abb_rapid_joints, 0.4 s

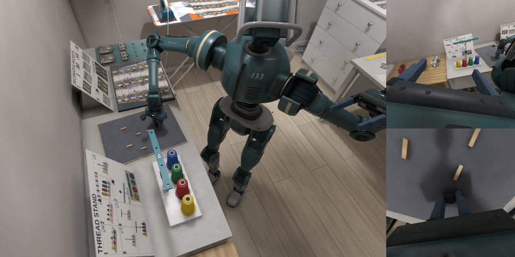R joints 20 79 -59 117 -121 63 34, 294 -366 30, 1 -1 -100, 16 -99 1, 25. L joints 138 127 -60 125 -40 94 -32, 172 385 550, 78 -54 -33, -63 -68 -38, 110. Torso joints 498. Base. Camera 830 314 1080, -48 -38 -79, -63 77 1
T_ROB_R: MoveAbsJ [20.5,78.5,-58.9,117.4,-120.6,63.2,33.8], vmax, fine, tool0;
T_ROB_R: g_MoveTo 25.5;
T_ROB_L: MoveAbsJ [138.5,127.3,-59.9,125.0,-39.6,93.9,-32.2], vmax, fine, tool0;
T_ROB_L: g_MoveTo 110.0;
Set_torso [497.8];
Set_base [0.0,0.0,0.0];

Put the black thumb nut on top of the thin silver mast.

T_ROB_R: MoveAbsJ [27.6,82.9,-53.2,124.2,-110.8,73.4,22.7], vmax, fine, tool0;
T_ROB_R: g_MoveTo 0.0;
Set_base [-0.1,0.0,0.0];
